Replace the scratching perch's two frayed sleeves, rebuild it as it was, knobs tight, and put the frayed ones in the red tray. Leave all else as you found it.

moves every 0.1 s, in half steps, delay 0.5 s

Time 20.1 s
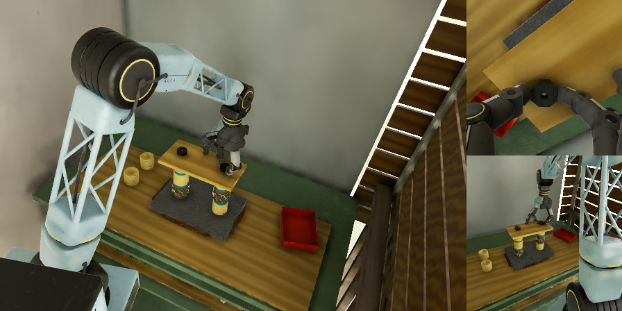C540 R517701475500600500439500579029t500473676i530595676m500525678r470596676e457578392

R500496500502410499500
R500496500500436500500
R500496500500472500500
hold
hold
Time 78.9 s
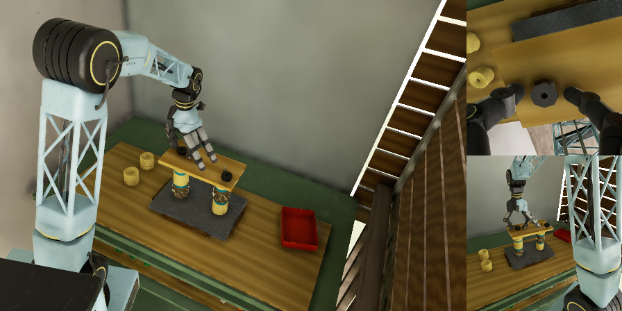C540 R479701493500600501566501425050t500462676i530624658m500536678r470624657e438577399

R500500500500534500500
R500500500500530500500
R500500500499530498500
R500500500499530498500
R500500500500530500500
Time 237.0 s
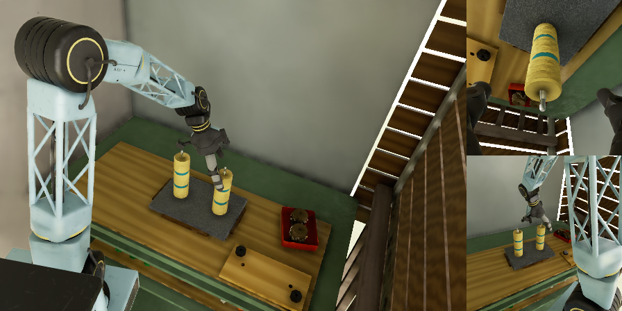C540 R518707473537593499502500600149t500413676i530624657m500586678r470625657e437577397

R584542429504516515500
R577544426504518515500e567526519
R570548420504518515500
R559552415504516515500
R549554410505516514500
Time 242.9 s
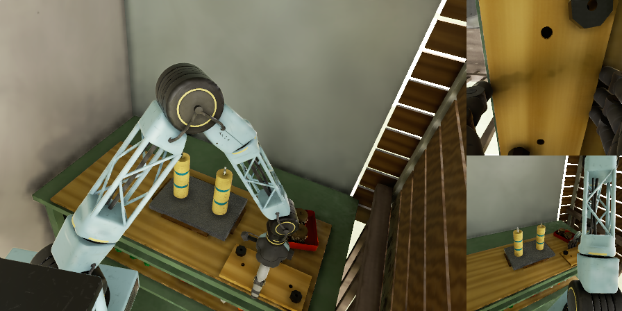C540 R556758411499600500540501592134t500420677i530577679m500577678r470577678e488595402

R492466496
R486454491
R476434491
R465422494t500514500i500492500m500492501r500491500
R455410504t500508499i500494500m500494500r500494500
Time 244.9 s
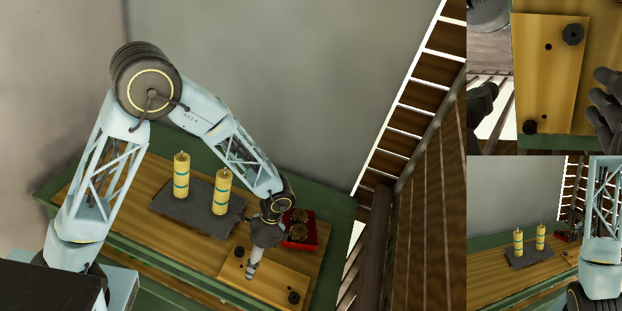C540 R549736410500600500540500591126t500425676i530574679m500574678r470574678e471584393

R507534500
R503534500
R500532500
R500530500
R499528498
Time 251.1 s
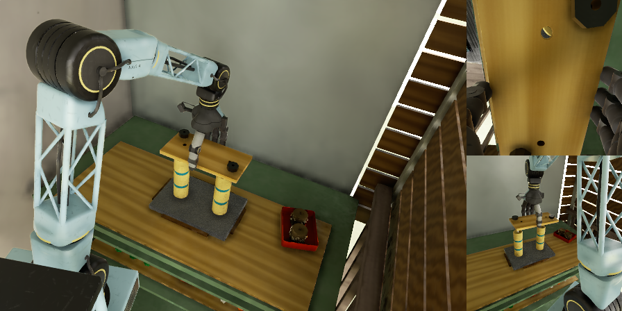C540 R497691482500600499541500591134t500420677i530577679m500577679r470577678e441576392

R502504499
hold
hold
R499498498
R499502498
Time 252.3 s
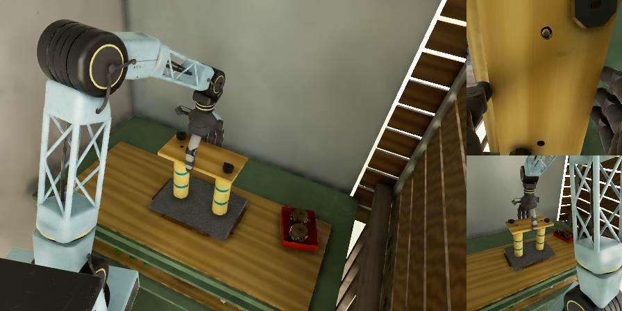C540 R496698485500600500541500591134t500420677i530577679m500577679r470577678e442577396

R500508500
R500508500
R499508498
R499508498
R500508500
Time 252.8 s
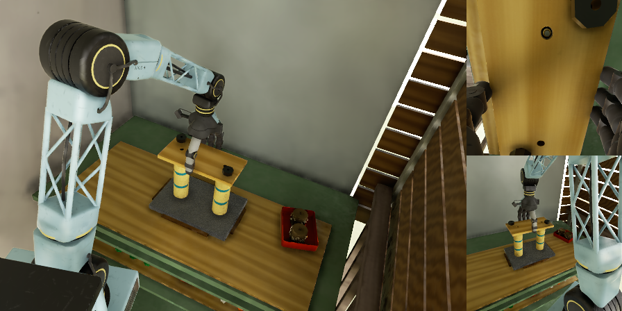C540 R496701485500600500541500591134t500420677i530577679m500577679r470577678e442578397

R500508500
R500510500
R499510498
R500508500
R500508500
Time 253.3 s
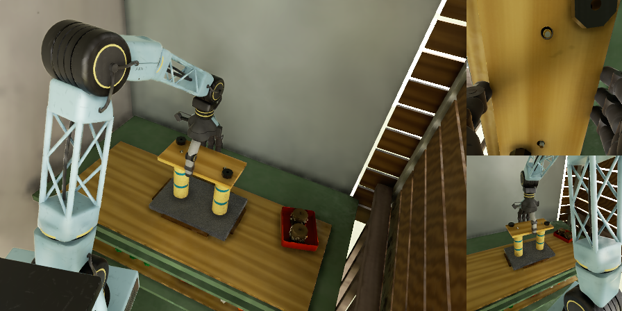C540 R496703485500600500541500591134t500420677i530577679m500577679r470577678e443578398

R500498500
hold
hold
hold
hold
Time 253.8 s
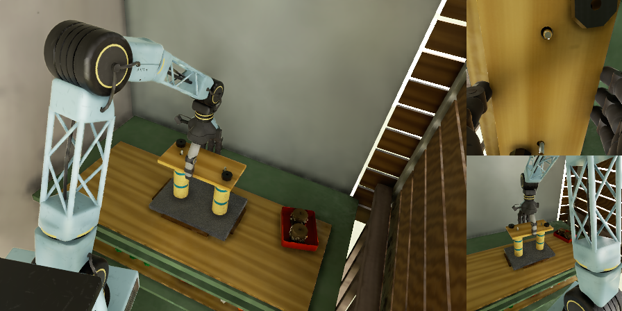C540 R496706485500600500541500591134t500420677i530577679m500577679r470577678e443578399

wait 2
Rt500513502i500492501m500493501r500492501
Rt500504501i500497501m500498501r500497501
Rt500499500i500501500m500501500r500501500
hold
Ri500501500m500501500r500501500
Rt500500501i500501500m500501500r500501500
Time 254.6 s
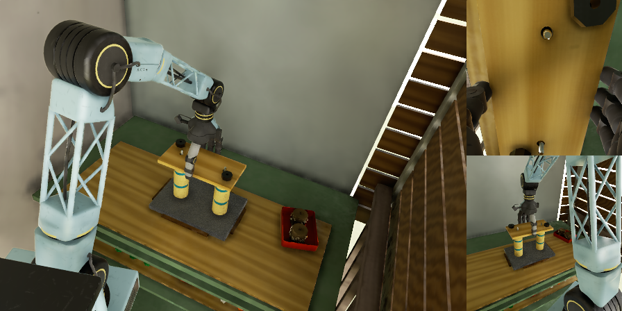C540 R496706485500600500541500591135t500419676i530577679m500577679r470577678e443578399

Rt500498500i500503500m500503500r500503500
Rt500494500i500506500m500506500r500506500
Ri500506500
Rt500497500r500504500
Rm500501500
hold
R502498499t500498500i500502500m500502500r500502500
R502488499t500495500i500505500m500505500r500504500
R500474500r500504500
R497456500i500502500
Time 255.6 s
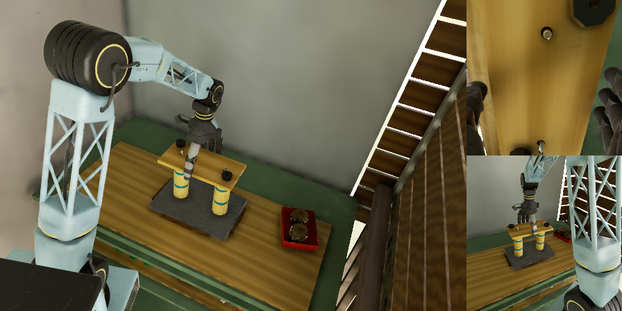C540 R495705485500600500541500591150t500412676i530586679m500585678r470586678e443578399

R499448498
R500450500
R501464502
R500482500
hold
hold
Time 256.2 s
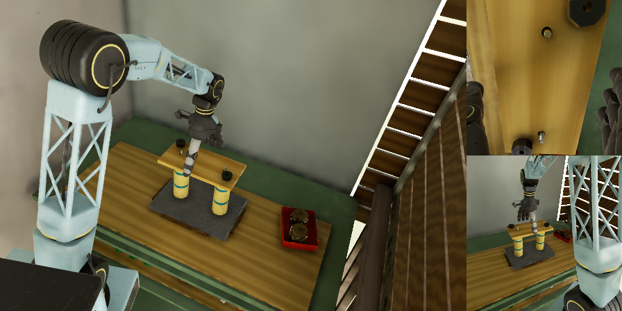C540 R495698485500600500541500591152t500407676i530591679m500591678r470591678e442577396

hold
Ri500500499
Ri500506497r500505498
Ri500516492r500517492
Ri500524486r500523487
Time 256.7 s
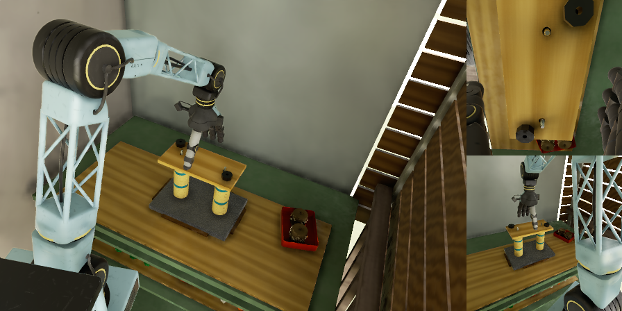C540 R496693485500600500541500591152t500407676i530590679m500591678r470591678e441576394

Ri500523486r500519489
Ri500516489r500516489
Ri500512491r500513490
Ri500507494
hold
R498498501t500502500i500502498m500498500r500502498
R498492504500494500500t500505500m500495500
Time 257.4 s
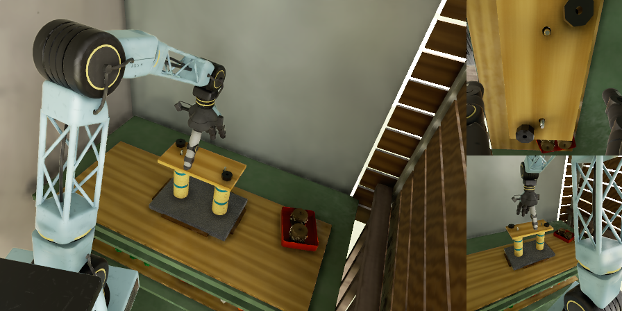C540 R496693485500600500541500591152t500407676i530615664m500591678r470614666e441576394

R493488508500486500500t500508499m500492499
R490488510500474500500t500510499m500490499
R488490511500466500500t500510499m500490499
R490494510500460500500t500509500m500490500
R490496510500458500500t500507500m500490500
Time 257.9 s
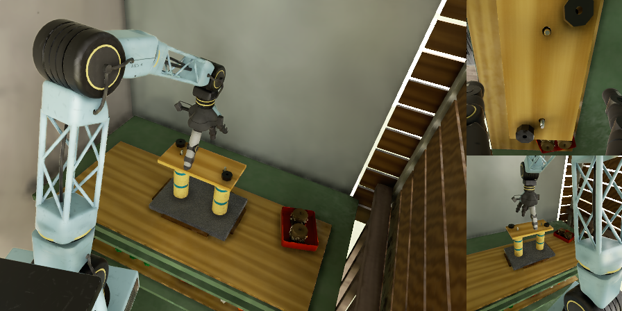C540 R495693485500600500541500591152t500409677i530624657m500589679r470624658e441576394

R490496510500456500500t500506500m500489500
R490496510500458500500t500506499m500489500
R490496510500458500500t500507499m500489500
R490498510500458500500t500508499m500489500
R490498510501458502500t500508500m500488500
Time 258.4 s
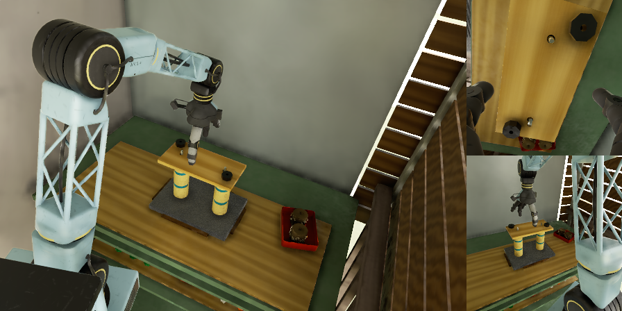C540 R493690487500600500514500599127t500423676i530625657m500574678r470622659e441576394

R490500510500458503500t500509500m500488500
R490498510500458500500t500509500m500488500
R488500511500456500500t500509500m500489500
R489498508500456500500t500509500m500489500
R492500509500458500500t500509500m500495500
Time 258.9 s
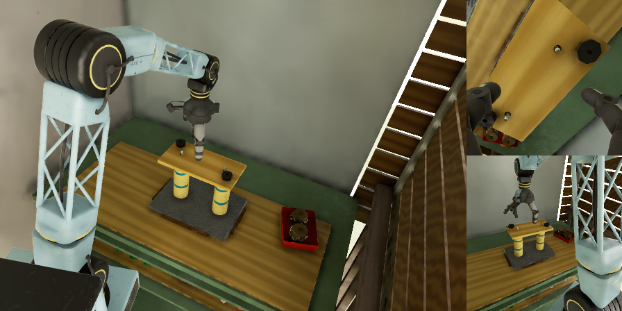C540 R490689490501600500476500597101t500432676i530625657m500557678r470622659e442577394

R490500510500458500500t500509500m500496500
R488500511500458500500t500510500
R490500510500458500500t500511500
R490500510500458500500t500501500m500497500
R490500510500458500500t500506499i500496504m500488498r500500499
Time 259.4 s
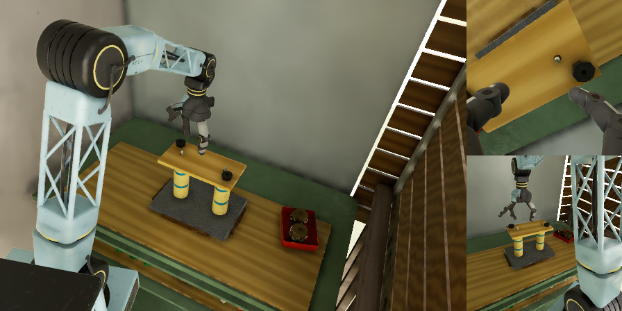C540 R488689493500600500441500581072t500444676i530625657m500540678r470622659e443577395

R490500510501458502500t500502500i500501500m500499500r500503498
R490500510501458502500t500505500m500503500
R490500510500458500500t500501500i500501499m500503500
R488500511500456500500t500503500m500503500
R490502510500458500500i500501499
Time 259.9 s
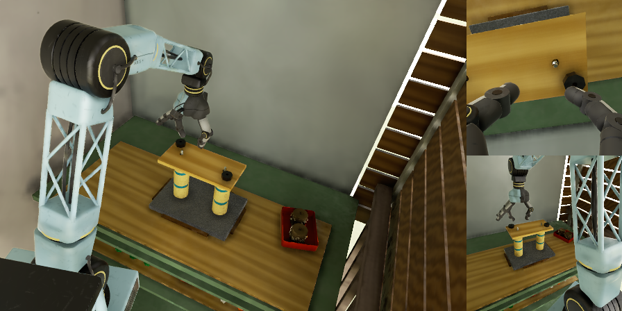C540 R485689495500600500416501554059t500455676i530625657m500537678r470622659e443577396

R492502509500458500500
R490502510500458500500
R490502510500458500500t500501500
R490504510501458502500
R490504510501458502500
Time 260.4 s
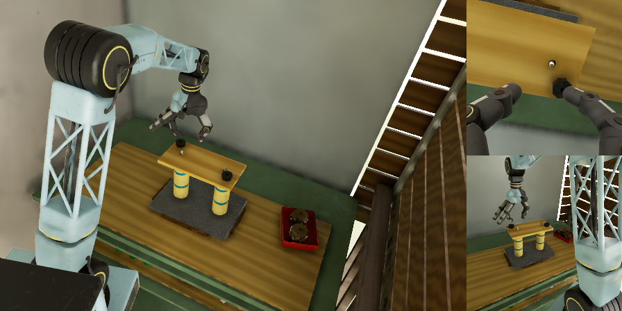C540 R482689498500600500402500518054t500459676i530623659m500536677r470624657e445578397

R490504510500458500500
R488504511500458500500
R488508511500460500500
R490512510500470500500
R490514507500480500500
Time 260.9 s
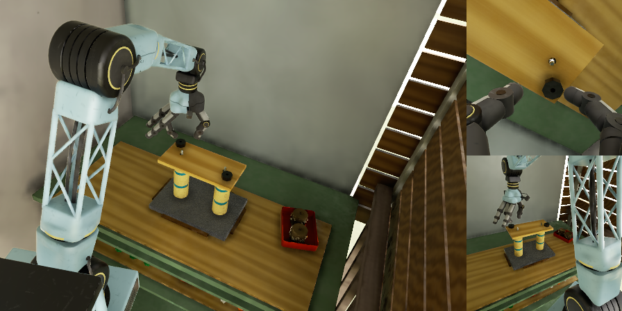C540 R480690500500600500402500480053t500460676i530623659m500537678r470625657e446579399

hold
hold
R500500500
hold
R500502500
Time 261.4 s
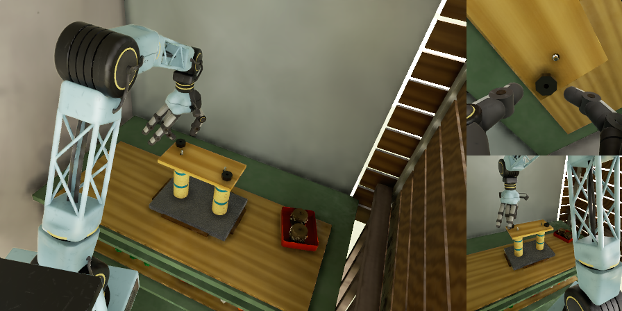C540 R477692503500600499413500450053t500460676i530623659m500537678r470625657e447580401

R498508501
R495518504500498500500
R495530504
R497534502
R498532501
R500524500
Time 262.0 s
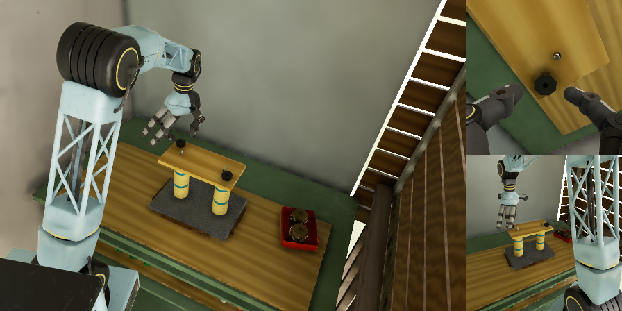C540 R477693504500600499415500448053t500460676i530623659m500537678r470625657e447580401

R499514498
hold
R500500500
Rt500501500m500499500
Rt500505500m500496500
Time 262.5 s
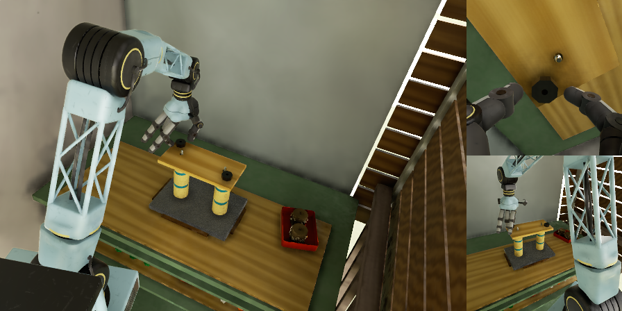C540 R476701504500600499415500447053t500460676i530623659m500537678r470625657e449581404

Rt500508500m500492500
Rt500511500m500490500
Rt500512500m500489500
Rt500512500m500489500
Rt500501500m500499500
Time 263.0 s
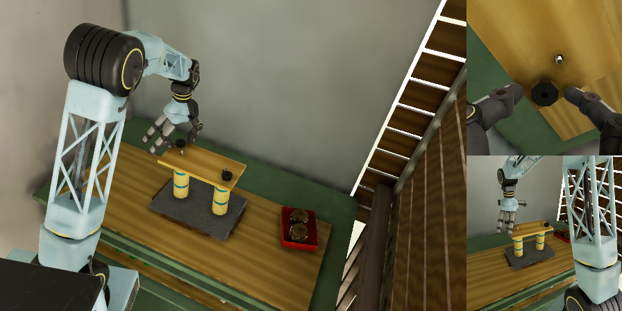C540 R476702504500600499415500447051t500461676i530623659m500536678r470625657e449581404

Rt500504498i500499500m500491497r500496503
Rt500509496i500496504m500483493r500493506
Rt500513495i500492506m500479492r500492506
R500498500i500492506r500492506
R500488500t500514496i500492506m500479493r500492506
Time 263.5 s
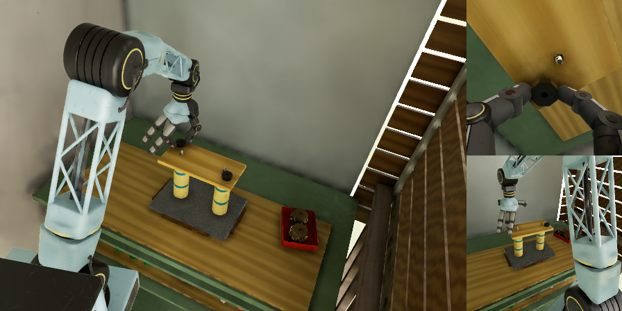C540 R476701504500600499415500447031t500472677i530623659m500527679r470625657e449581404

R500476497i500492505r500492505
R502466483i500492505r500492505
R505464471r500492505
R509474458i500493504r500492504
R511488452r500492504
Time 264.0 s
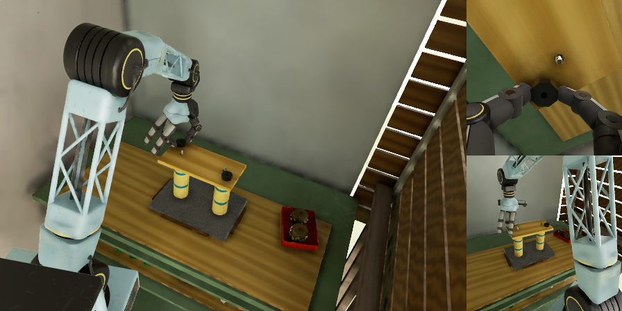C540 R476701504500600499415500447029t500472675i530613667m500525677r470614665e449581404

R509506458i500495503r500493504
R505514471i500496502
R503514488500500500500r500496503
Rr500496502
hold
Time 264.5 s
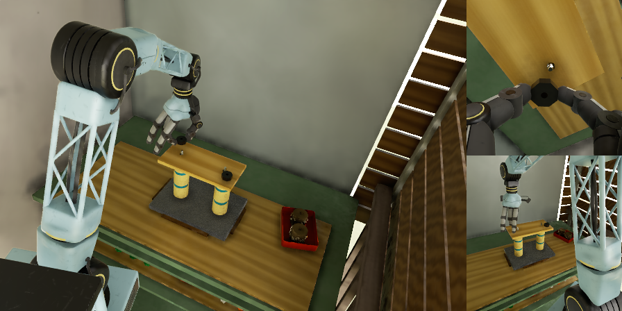C540 R478694497500600500415500447029t500473676i530602673m500525677r470602672e446578396

Ri500498500
hold
R499502498i500498501
R499504498
R500506500
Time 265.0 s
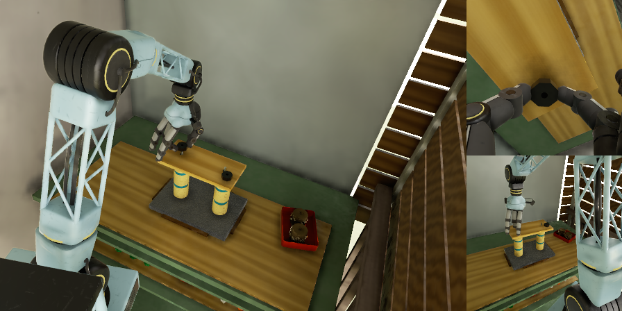C540 R478697493500600500415500447029t500473676i530596676m500525677r470595676e445577394

R500506500
R500508500
R500508500
R500508500
R500508500
R500508500
R500508500
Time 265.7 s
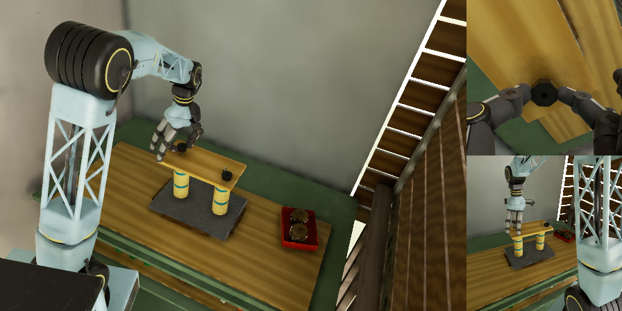C540 R478698493500600500415500447029t500473676i530595676m500525677r470594676e446577394

hold
hold
R500500500500536500500
R500500500500572500500
R500500500500592500500
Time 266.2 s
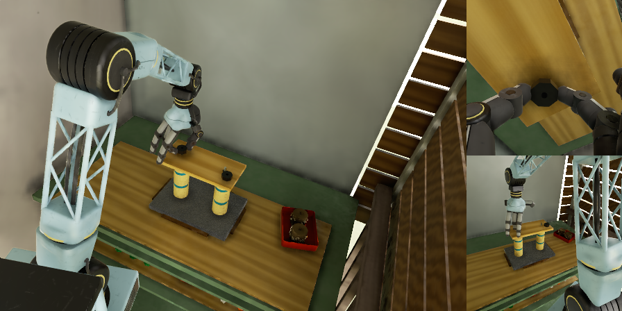C540 R478700493500600500415500447029t500473676i530595676m500525677r470594676e446578395

R499500498500592500500
R499500498500592500500
R499500498500592500500
R499500498499592498500
R499500498499592498500
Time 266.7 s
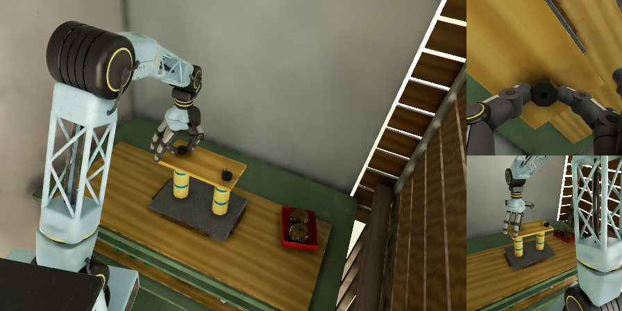C540 R478700493500600500403500476029t500472676i530595676m500525677r470594676e445578396

R499500498500592500500
R499500498500592500500
R497500500498592501500
R497500500498592501500
R497500500500592500500
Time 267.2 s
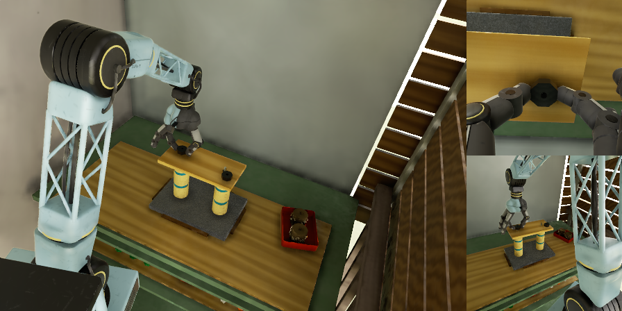C540 R478700493500600500416500555029t500472676i530595676m500525677r470594676e442577397

R497500500500592500500
R497500500500592500500
R497500500500592500500
R497500500499592498500
R498500501498592501500
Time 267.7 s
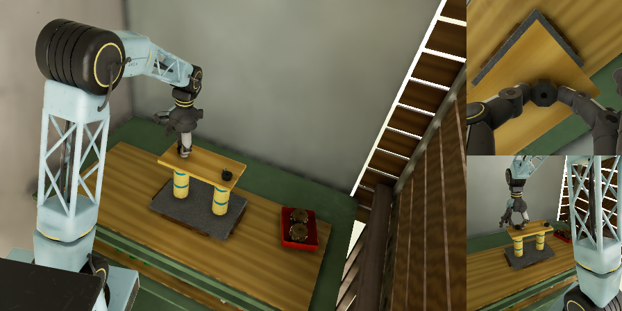C540 R479700493500600500483500598029t500472676i530595676m500525677r470594676e440577398

R497500502498592501500
R498500501500592500500
R497500502499590498500
R498500501500590500500
R498502501500592500500
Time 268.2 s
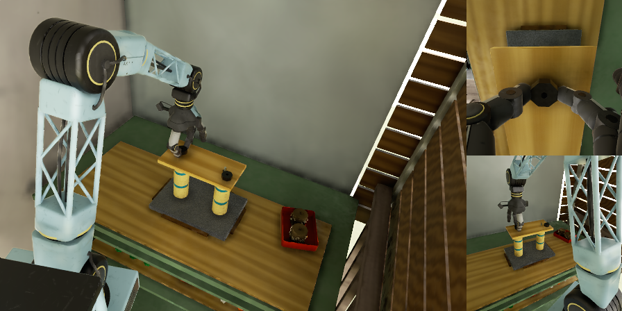C540 R479700493500600500560500580029t500472676i530595676m500525677r470594676e437578399

R498500501500592500500
R498500501500592500500
R500500503500592500500
R500500503500592500500
R500502503498592501500
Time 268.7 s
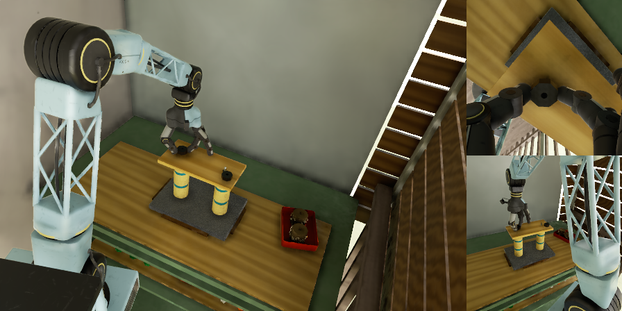C540 R479701492500600500599500512029t500472676i530595676m500525677r470594676e434578400

R500500503500592500500
R500500503500592500500
R500500503500592500500
R500502503500592500500
R500500503500592500500e477504513
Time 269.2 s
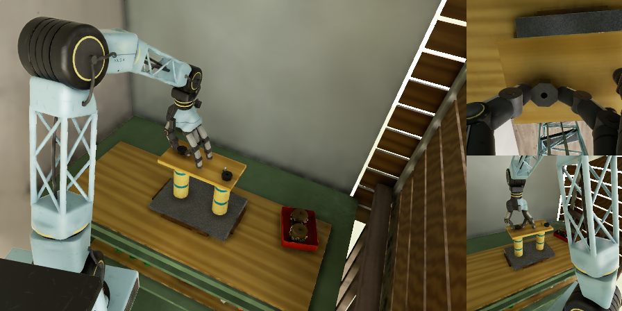C540 R478701492500600500577500436029t500473676i530595676m500525678r470594676e431578401

R501500502500574500500
R501502502500540500500
hold
R500500500500502500500
hold
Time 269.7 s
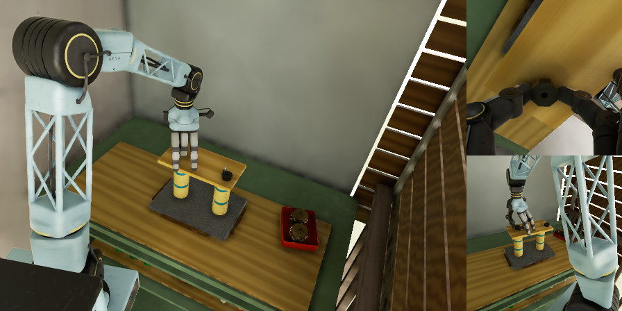C540 R478701493500600500506500400029t500473676i530595676m500525678r470594676e427579403

hold
R500500500500496500500t500508497m500488496
R501502502500494500500t500501500m500499500
R500502500500492500500t500499500m500501500
R500500500500492500500
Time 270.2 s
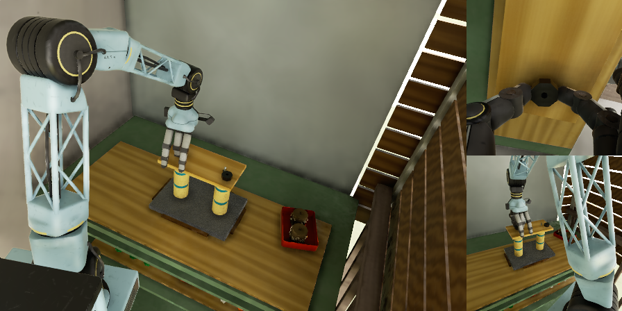C540 R478701493500600500479500402029t500473676i530595676m500525678r470594676e425579404

R500500500500492500500t500499500
R500502500502486499500t500499500m500501500
R500502500502458499500t500495500m500504500
R500500500500428500500t500491500i500514492m500509500r500514493
R500500500500412500500i500520488m500509500r500520489
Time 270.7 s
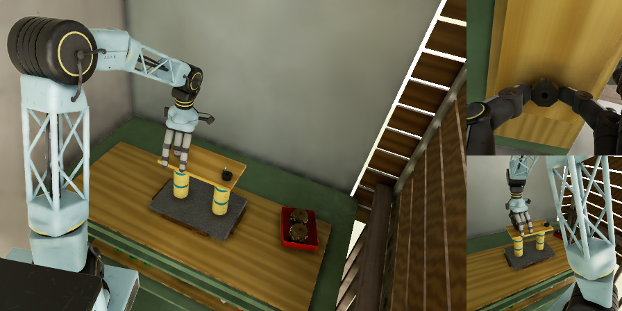C540 R478701493500600500483500401032t500472676i530595676m500527678r470594676e426579404

R500500500501408502500i500522486m500505500r500522486
R502498499501408502500i500516489m500501500r500516489
R502498499500406500500i500510492r500511491
R500500500500406500500i500506495r500507495
R497500500500408500500
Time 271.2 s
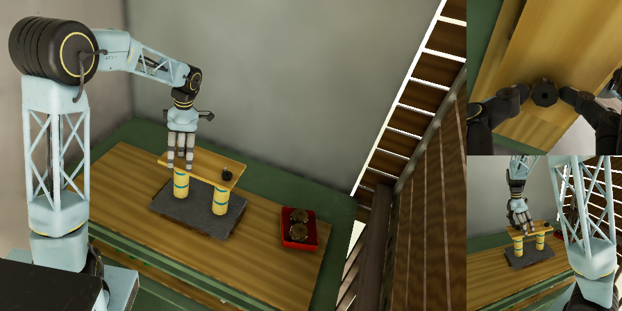C540 R478701493500600500520500402044t500466676i530602673m500533678r470601673e428579403

R500500500500408500500i500504496r500504497
R500500500501408502500i500502498r500502498
R500500500501410502500
R502500499500412500500i500503497
R500500500500412500500r500503497
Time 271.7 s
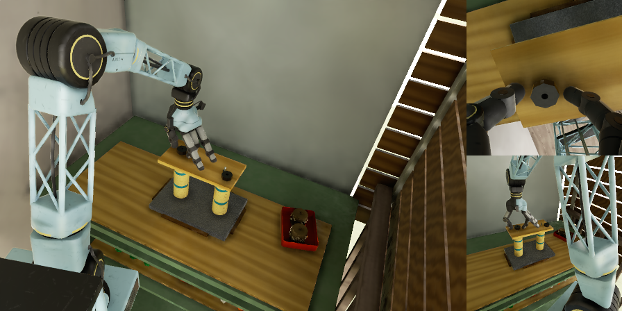C540 R478701493500600500585500448050t500462676i530622660m500536678r470622659e432578401

R500500500501412502500
R500500500501412502500
R502500499500412500500
R500500500500410500500
R500500500500410500500
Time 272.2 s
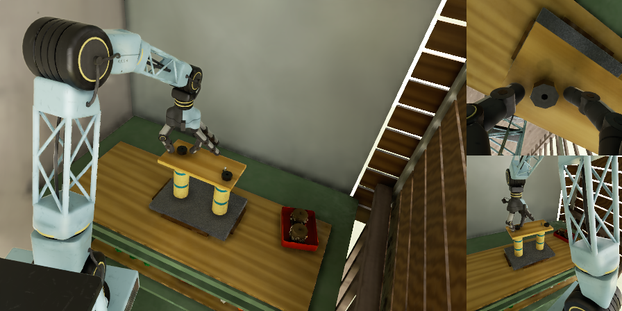C540 R478701493500600500597500525050t500462676i530622659m500536678r470621660e435578400

R500500500501412502500
R499500498501412502500
R502500499500412500500
R500500500502412499500
R498500501500412500500
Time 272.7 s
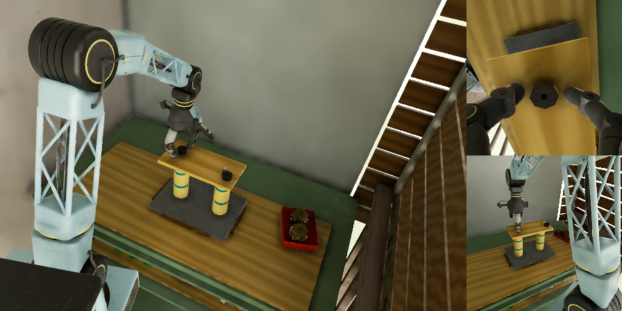C540 R478701493500600500550500587050t500462676i530622659m500536678r470622659e438578399

R500500500500412500500
R502500499500410500500
R500500500501410502500
R500500500501412502500
R500500500500412500500
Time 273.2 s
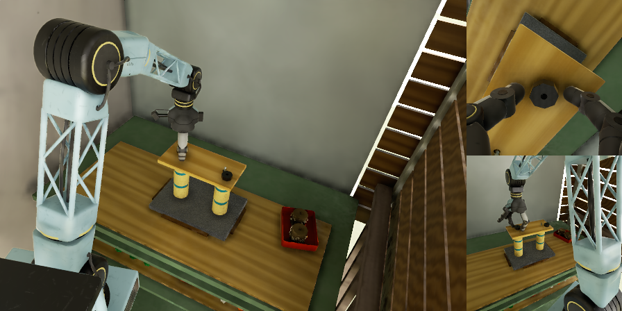C540 R478701493500600500474500597050t500462676i530622659m500536678r470622659e440577398

R500500500500412500500
R500500500500412500500
R500500500500412500500
R502500499500412500500
R500500500501410502500
